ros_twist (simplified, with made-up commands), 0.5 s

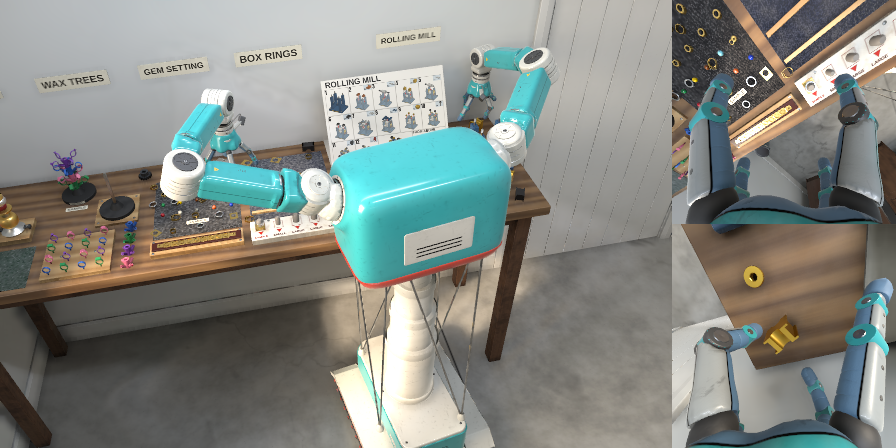R 535 -478 83, 0 0 -100, 93 36 0, 65, tips 0 -39 123, 94 0 111, 0 39 123, -96 0 109. L 349 431 227, 1 0 -100, 0 -100 0, 126, tips 0 73 123, 73 0 123, 0 -73 123, -73 0 123. Base. Camera -1090 551 1252, 71 -21 -67, -32 -94 -5

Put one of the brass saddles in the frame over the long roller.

right_twist: {linear: {x: 0.000, y: -0.001, z: -0.004}, angular: {x: 0.00, y: -0.01, z: -0.03}}
right_gripper: {position: 0.066}
right_thumb: {thumb_x: 0.000, thumb_y: 0.000, thumb_z: 0.000}
right_index: {index_x: 0.000, index_y: 0.000, index_z: 0.000}
right_middle: {middle_x: 0.000, middle_y: 0.000, middle_z: 0.000}
right_ring: {ring_x: 0.000, ring_y: 0.000, ring_z: 0.000}
left_twist: {linear: {x: 0.000, y: 0.000, z: 0.000}, angular: {x: 0.00, y: 0.00, z: 0.00}}
left_gripper: {position: 0.126}
left_thumb: {thumb_x: 0.000, thumb_y: 0.000, thumb_z: 0.000}
left_index: {index_x: 0.000, index_y: 0.000, index_z: 0.000}
left_middle: {middle_x: 0.000, middle_y: 0.000, middle_z: 0.000}
left_ring: {ring_x: 0.000, ring_y: 0.000, ring_z: 0.000}
cmd_vel: {linear: {x: 0.000, y: 0.000}, angular: {z: 0.000}}
